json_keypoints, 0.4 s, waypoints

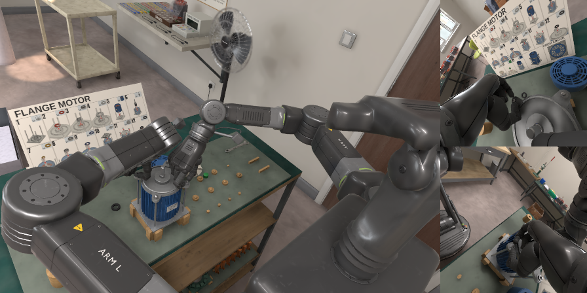R 436 -47 1040, 0 4 -100, -29 96 3, 6, tips 17 33 106, 18 62 109, 7 45 64, -10 43 56, -22 42 51. L 531 54 1040, -7 -3 -100, -92 -38 8, 5, tips 18 -33 106, 18 -62 108, 6 -43 74, -10 -40 66, -21 -39 60. Base. Camera -4 337 1664, 52 -59 -62, -64 -75 17
{"right": {"points": [436.6, -51.2, 1160.4, 440.0, -59.4, 1040.0, 432.5, -34.4, 1041.0], "thumb": [17.2, 32.5, 106.3], "index": [17.6, 62.3, 108.8], "middle": [6.9, 44.8, 63.7], "ring": [-10.4, 43.3, 55.6], "little": [-22.0, 41.6, 50.6]}, "left": {"points": [539.7, 58.5, 1159.3, 519.9, 49.7, 1040.6, 543.0, 59.2, 1038.7], "thumb": [17.6, -32.6, 105.9], "index": [17.8, -61.9, 108.1], "middle": [6.1, -43.3, 73.8], "ring": [-10.1, -40.3, 66.2], "little": [-21.4, -38.8, 59.7]}, "base": [0.0, 0.0, 0.000]}

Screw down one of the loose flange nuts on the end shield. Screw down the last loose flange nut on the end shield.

{"right": {"points": [434.4, -45.4, 1160.9, 442.4, -55.4, 1040.9, 425.5, -36.0, 1040.9], "thumb": [16.4, 31.7, 106.3], "index": [17.6, 62.3, 107.8], "middle": [6.9, 43.5, 68.3], "ring": [-10.3, 40.2, 58.6], "little": [-21.1, 40.1, 54.5]}, "left": {"points": [535.8, 59.8, 1159.8, 520.9, 44.6, 1041.1, 538.5, 62.8, 1039.2], "thumb": [17.6, -31.8, 106.7], "index": [17.2, -62.1, 107.7], "middle": [5.7, -44.0, 74.0], "ring": [-10.1, -40.5, 66.2], "little": [-21.1, -38.8, 59.7]}, "base": [0.0, -0.1, 0.000]}
